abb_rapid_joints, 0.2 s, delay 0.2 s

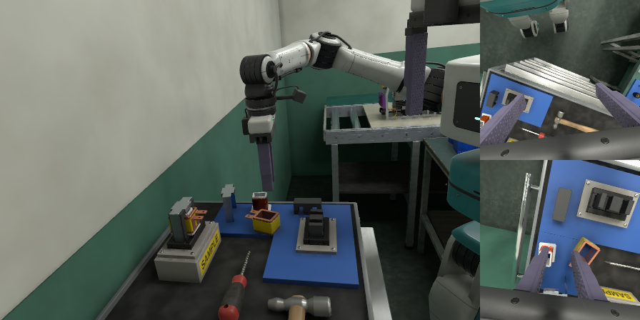R joints 121 38 -116 82 -66 87 -116, 523 -244 92, 0 0 -100, 43 90 1, 42. L joints 150 22 -111 88 -36 99 -121, 362 90 288, 0 0 -100, 0 100 0, 128. Torso joints 380. Base. Camera 755 446 429, -22 -91 -35, -95 28 -12
T_ROB_R: MoveAbsJ [120.6,37.7,-115.9,82.0,-65.6,87.4,-115.9], vmax, fine, tool0;
T_ROB_R: g_MoveTo 41.6;
T_ROB_L: MoveAbsJ [150.5,21.6,-111.4,87.8,-35.6,98.5,-120.6], vmax, fine, tool0;
T_ROB_L: g_MoveTo 128.0;
Set_torso [379.6];
Set_base [0.0,0.0,0.0];

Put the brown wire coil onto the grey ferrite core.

T_ROB_R: MoveAbsJ [117.3,40.1,-116.7,78.1,-68.1,86.4,-122.6], vmax, fine, tool0;
Set_base [-0.2,0.0,0.0];
